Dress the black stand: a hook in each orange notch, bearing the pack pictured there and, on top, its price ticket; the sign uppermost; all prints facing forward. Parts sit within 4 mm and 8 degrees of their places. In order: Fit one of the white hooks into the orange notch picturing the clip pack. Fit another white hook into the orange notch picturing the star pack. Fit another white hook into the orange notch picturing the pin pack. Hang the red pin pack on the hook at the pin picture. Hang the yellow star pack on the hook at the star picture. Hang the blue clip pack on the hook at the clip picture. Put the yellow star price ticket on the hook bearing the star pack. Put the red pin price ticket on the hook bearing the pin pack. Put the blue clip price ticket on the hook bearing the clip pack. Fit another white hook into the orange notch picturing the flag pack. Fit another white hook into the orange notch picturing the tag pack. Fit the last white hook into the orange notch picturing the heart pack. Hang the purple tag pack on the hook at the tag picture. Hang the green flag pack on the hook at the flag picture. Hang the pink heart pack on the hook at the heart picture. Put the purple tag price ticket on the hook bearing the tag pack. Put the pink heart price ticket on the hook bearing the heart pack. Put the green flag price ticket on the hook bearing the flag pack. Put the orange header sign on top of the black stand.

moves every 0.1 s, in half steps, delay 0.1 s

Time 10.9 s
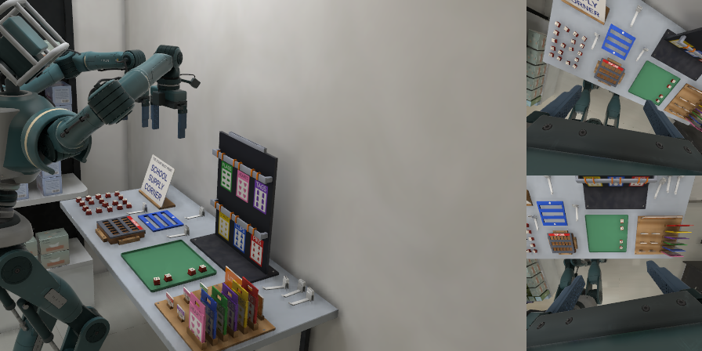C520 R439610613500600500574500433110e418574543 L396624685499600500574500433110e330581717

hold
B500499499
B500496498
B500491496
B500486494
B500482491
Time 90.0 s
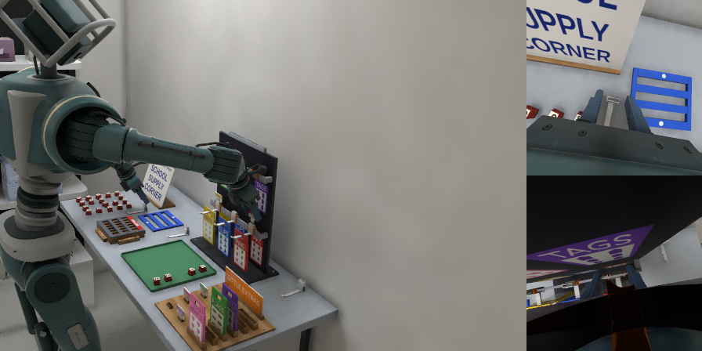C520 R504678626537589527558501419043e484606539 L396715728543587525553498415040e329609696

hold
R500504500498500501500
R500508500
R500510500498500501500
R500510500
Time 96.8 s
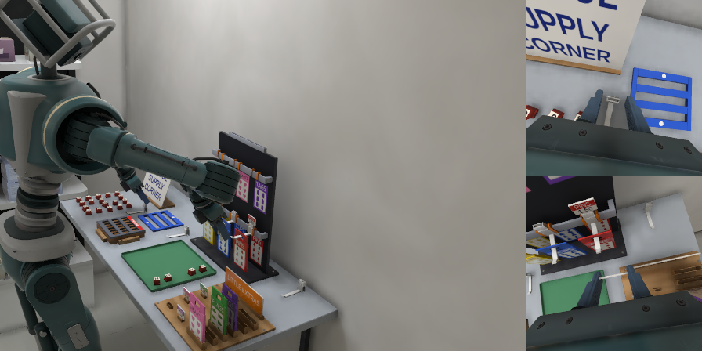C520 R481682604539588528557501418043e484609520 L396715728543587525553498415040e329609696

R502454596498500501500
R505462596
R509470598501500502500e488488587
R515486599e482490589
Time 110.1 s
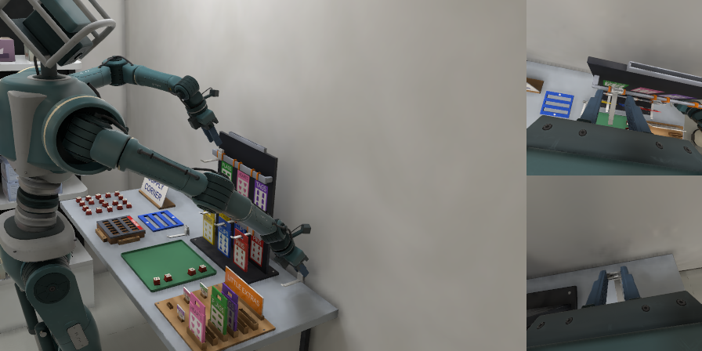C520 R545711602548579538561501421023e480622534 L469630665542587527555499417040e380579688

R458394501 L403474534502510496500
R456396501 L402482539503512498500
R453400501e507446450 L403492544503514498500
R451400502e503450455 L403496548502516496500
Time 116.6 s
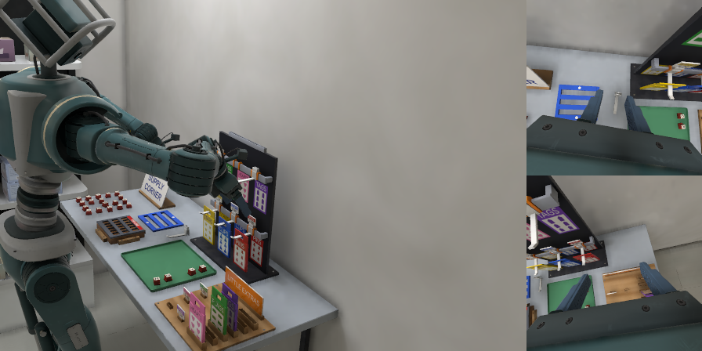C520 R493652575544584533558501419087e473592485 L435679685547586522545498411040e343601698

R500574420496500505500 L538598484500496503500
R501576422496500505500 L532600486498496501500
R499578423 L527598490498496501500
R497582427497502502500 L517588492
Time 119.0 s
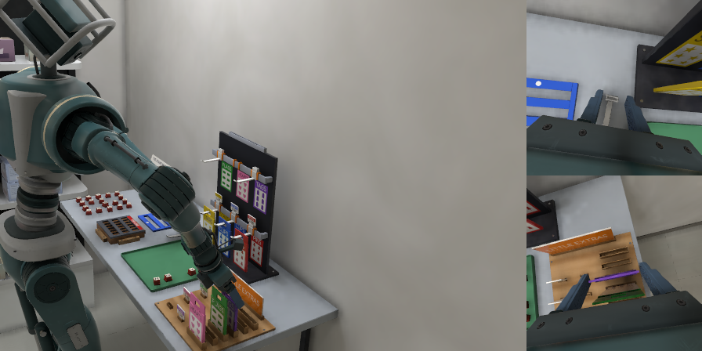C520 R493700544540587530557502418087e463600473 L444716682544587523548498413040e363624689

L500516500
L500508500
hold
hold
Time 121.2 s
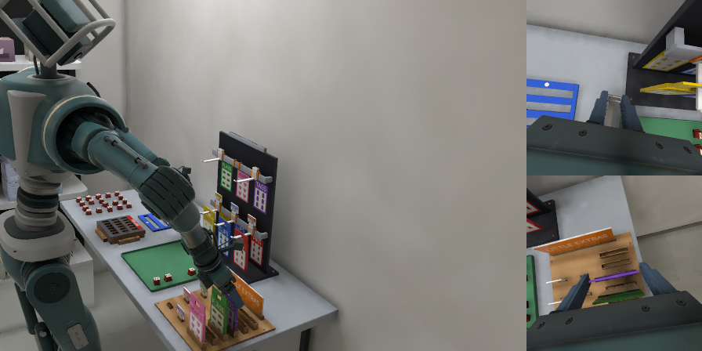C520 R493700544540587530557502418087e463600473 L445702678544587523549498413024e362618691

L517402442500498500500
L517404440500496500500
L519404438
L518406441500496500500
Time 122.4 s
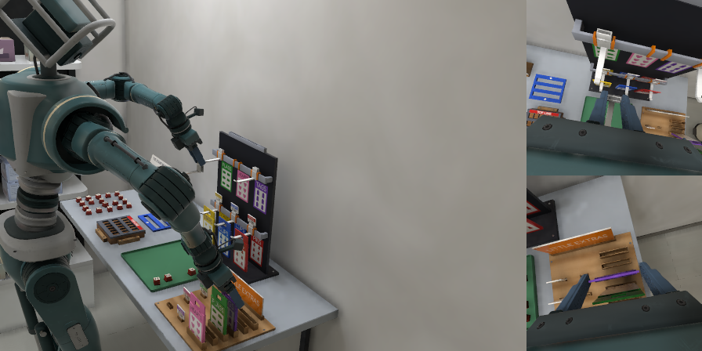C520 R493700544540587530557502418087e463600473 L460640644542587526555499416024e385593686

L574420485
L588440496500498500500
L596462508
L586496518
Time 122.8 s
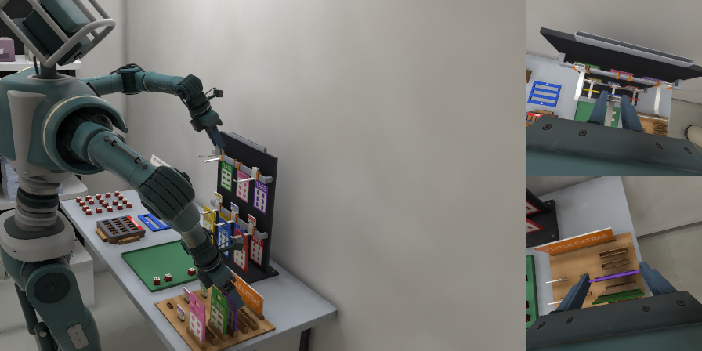C520 R493700544540587530557501418087e463600473 L474626641541587527556499417024e396584677

L567520522
L542532519502500499500
L521528512
L508516507
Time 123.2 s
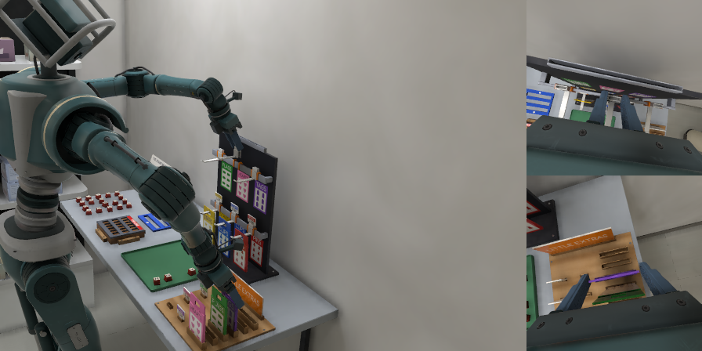C520 R493700544540587530557502418087e463600473 L489628645541587527556499417024e403585670

hold
hold
hold
L499502498
L499504498502500499500
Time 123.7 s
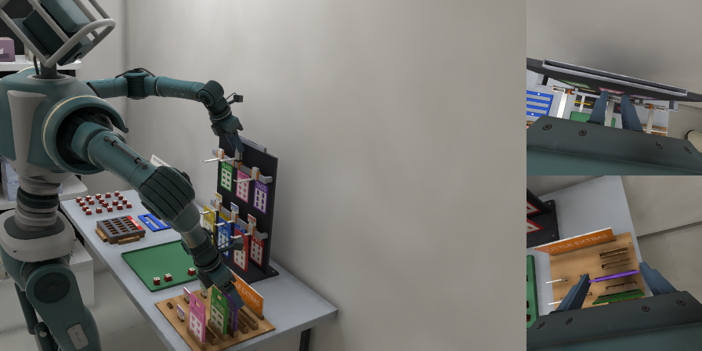C520 R493700544540587530557502418087e463600473 L489629645542587527556499417024e403586669

L498506501
L498508501
L500510500
L500512500
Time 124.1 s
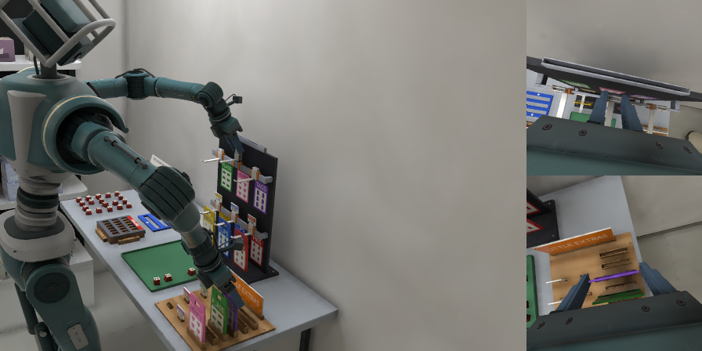C520 R493700544540587530557502418087e463600473 L489631645542586528556499417024e403587670

L500510500
L500510500
L500510500
L500512500
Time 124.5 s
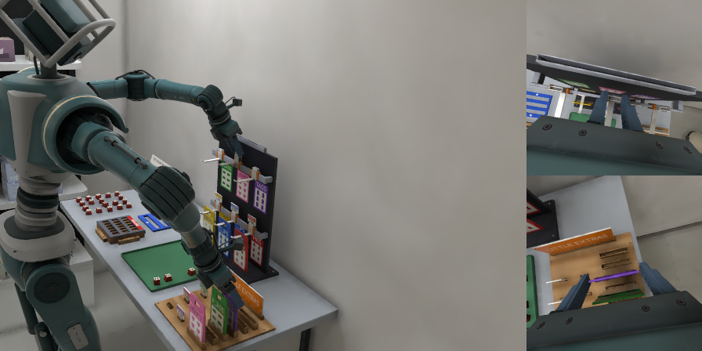C520 R493700544540587530557502418087e463600473 L489633645542586528556499417024e403588670

L500512500
L500510500
L500510500
L500510500
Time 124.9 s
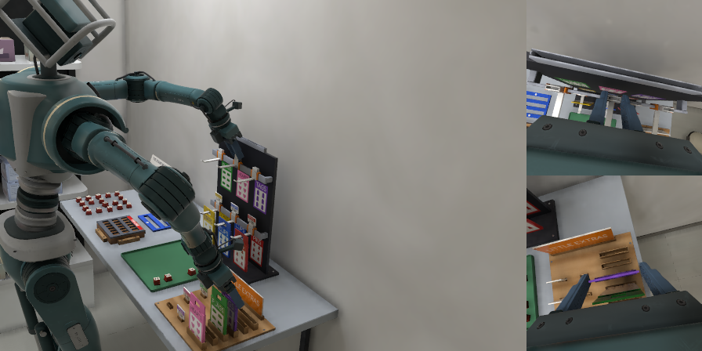C520 R493700544540587530557502418087e463600473 L489635645542586528556499417024e403589670

L500510500
L500506500
hold
hold
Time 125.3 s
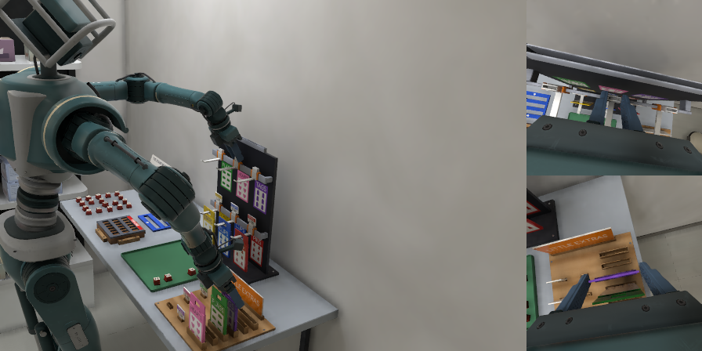C520 R493700544540587530557502418087e463600473 L489637645542586528556499417024e403590670

L502500499499500498516
hold
L500500500
hold
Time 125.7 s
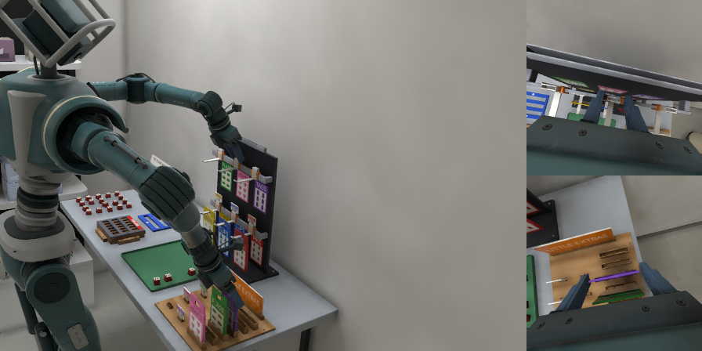C520 R493700544540587530557502418087e463600473 L489637645543586527556499417039e402590670

hold
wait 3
R500500500500500500483
hold
hold
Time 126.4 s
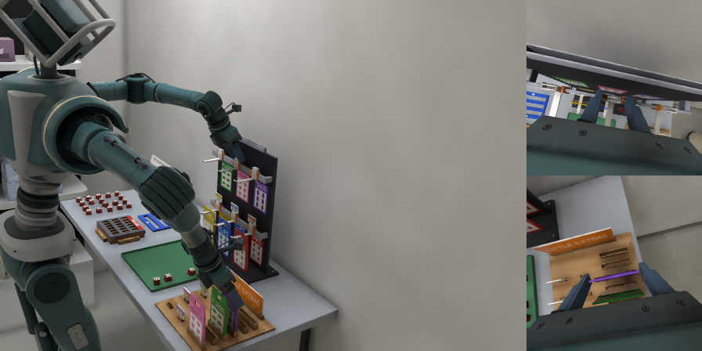C520 R493700544540587530557502418080e463600473 L489637645543586527556499417040e402590670

hold
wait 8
R500492500 L495492496
R497480500 L488480494
R498464501 L472464493
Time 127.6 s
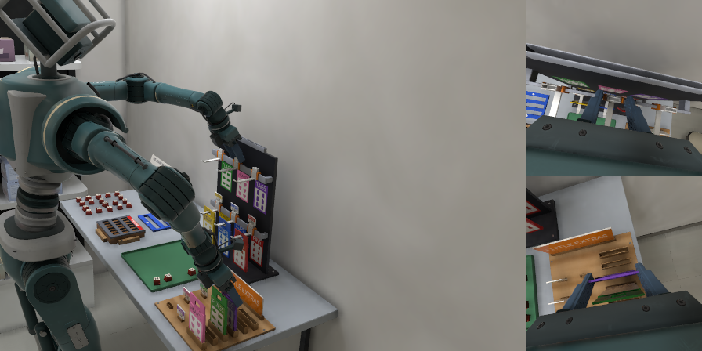C520 R493699544540587530557502418073e463600473 L489637645543586527556499417040e402590670

R498452504 L455454497500502500500
R500436513 L432454513502504499500
R498424524 L414460532502506499500
R497418545 L408472547500508497500
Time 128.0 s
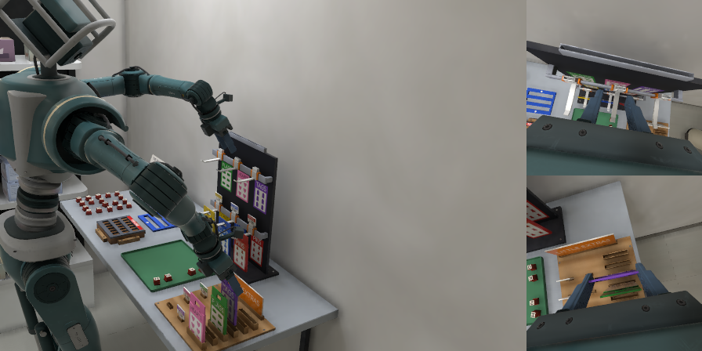C520 R493689545540587530557501418073e459596469 L480628645544586527554499416040e397585676

R496418561 L407480553500508497500
R494420572 L408490557502510499500
R492424576500500503500e543496540 L410494560502510499500
R487426580e551492551 L410496563502512499500
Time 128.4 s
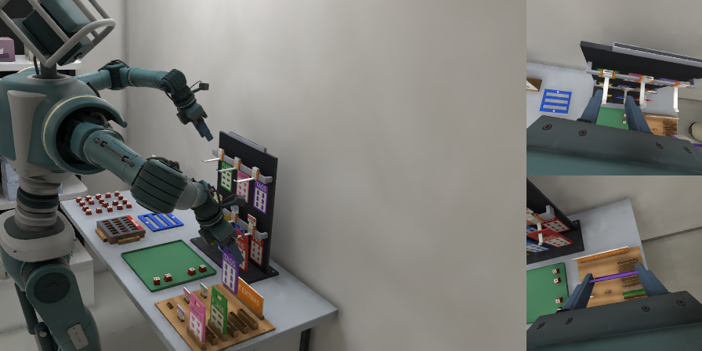C520 R492674555540587529557501418073e461595471 L462623654547585525550498413040e377584690

R486428581e553490560 L411498565502512499500
R482430579e551490564 L411502565502512499500
R479430578e551482574 L412502566502510499500
R475432579 L413506568502510499500
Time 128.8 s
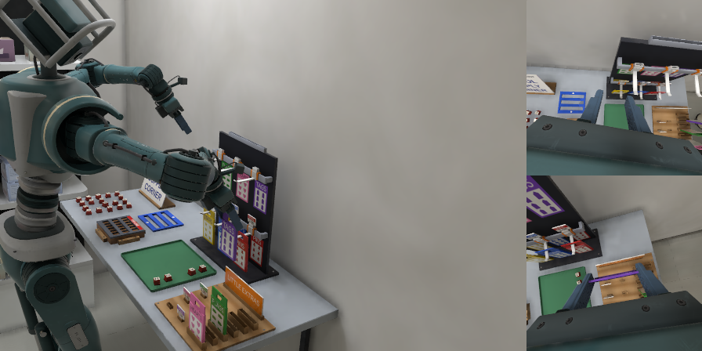C520 R489656573539587529557502418073e472594483 L441623669551583522541499409040e352586698

R474434582 L415506569500510497500
R475440586 L416506571502508499500
R479452591 L417506570502506499500
R488474594e525478606 L428502564
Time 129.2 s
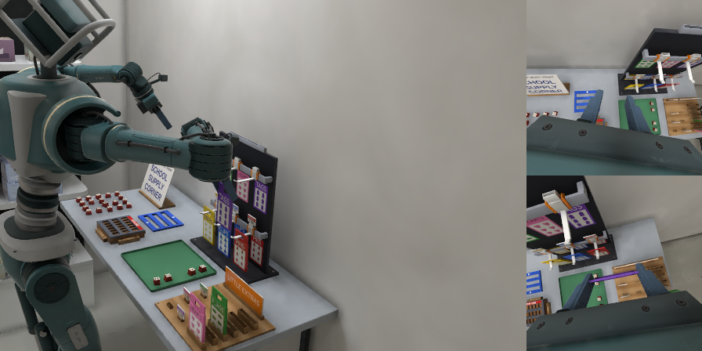C520 R484643591539587529557502418073e481589501 L424624683554582518535498406040e324589697

R500494593 L439500556
R513518573 L459500541
R519532548 L475498526
R519534526
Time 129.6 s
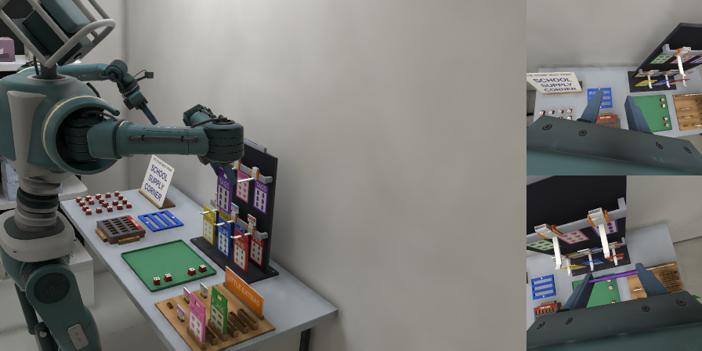C520 R483641609539587529557501418073e486586521 L411624695555582518533498406040e307590691

R514524512 L497498502
R505514504
hold
R500500500
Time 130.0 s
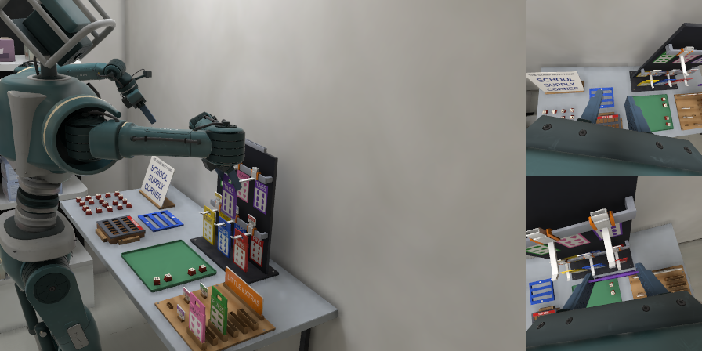C520 R486646613539587529557502418073e486589524 L410624696555582518533498406040e306590690

hold
R503500500
R510500507
R520500513497500500500
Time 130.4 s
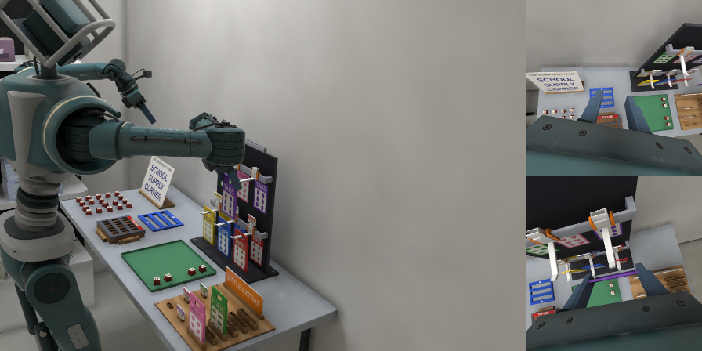C520 R486646613539587529557502418073e486589524 L410624696555582518533499406040e306590690

R522504516
R523508518
R526508518
R528502521
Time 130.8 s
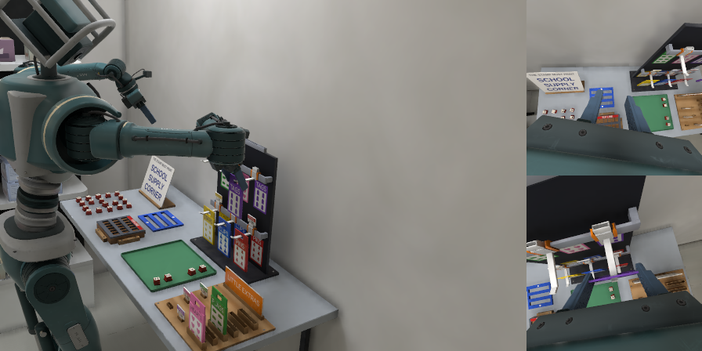C520 R491647616539588528557501418073e486590527 L410624696555582518533499406040e306590690

R524500519
R519502516e500498510
R514504509e501498504
R508504504e500498503
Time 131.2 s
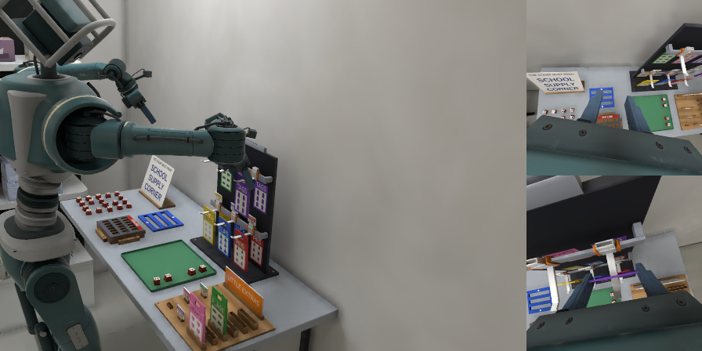C520 R495648620539588528557501418073e486590530 L410624696555582518533499406040e306590690

R504502502
hold
hold
hold
R500500500500498500514
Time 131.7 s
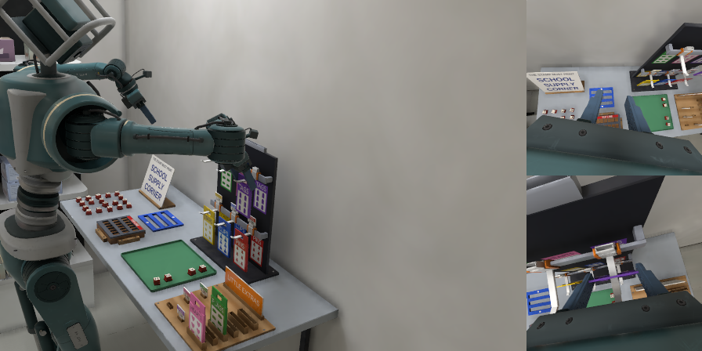C520 R497648621539588528557501418073e486590530 L410624696555582518533498406040e306590690

hold
hold
hold
hold
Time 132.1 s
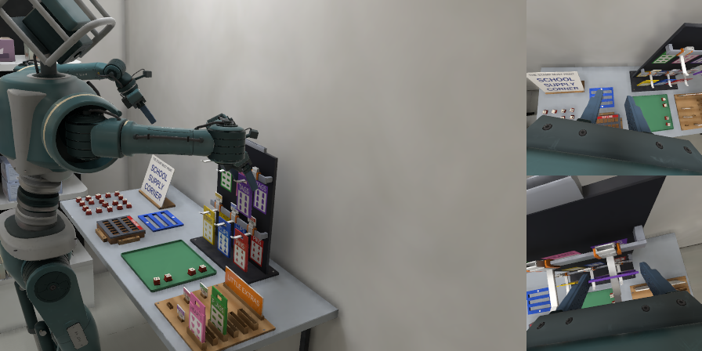C520 R497648621539588529558501419087e486590530 L410624696555582518533498406040e306590690

hold
R494494495
R483486488
R470476473
